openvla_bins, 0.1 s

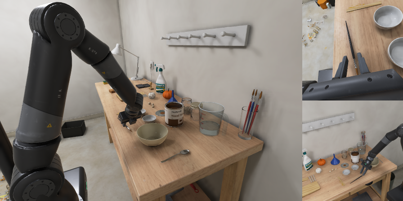R -136 131 881, -28 56 78, 85 -24 47, 30. Camera 472, -6 -93 -37

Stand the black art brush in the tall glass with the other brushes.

128 128 128 128 128 128 70
